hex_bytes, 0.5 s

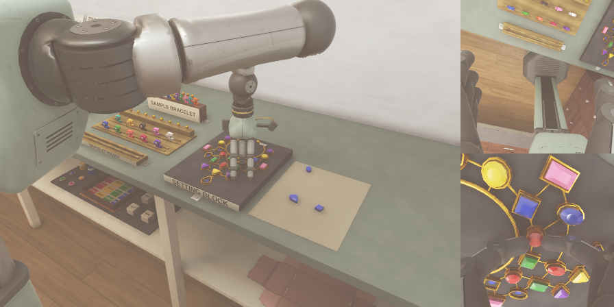R 29 555 857, 0 100 -6, -6 -6 -100, 12, tips 0 -17 129, 23 90 139, 0 12 131, -23 89 139. L -374 94 1039, 0 100 0, 94 0 -33, 126, tips 0 76 145, 23 -74 147, 0 -74 147, -23 -74 147. Base. Camera 589, -1 53 85, 100 1 0

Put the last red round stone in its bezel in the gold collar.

800800800800800800E438007DB80B80080480280083F817800800800800800800800800800000800800800800800800800800800800800800800800800
